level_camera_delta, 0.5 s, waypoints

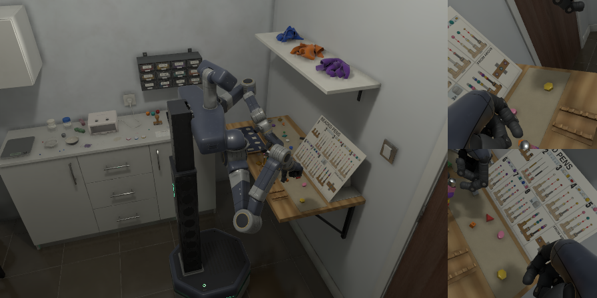R 295 996 1197, 0 100 0, 70 0 72, 13, tips 17 27 106, 18 66 108, 6 43 74, -10 40 66, -21 39 59. L 257 1044 1419, -9 98 -19, -91 0 41, 9, tips 17 -30 106, 18 -64 108, 7 -44 75, -10 -41 66, -22 -39 59. Base. Camera 2062, 0 57 82, 100 0 0

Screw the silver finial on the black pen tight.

R500500500i500500500m500500500r500500500l500500500 L499500501520500491501t500500500i500500500m500500500r500500500l500500500
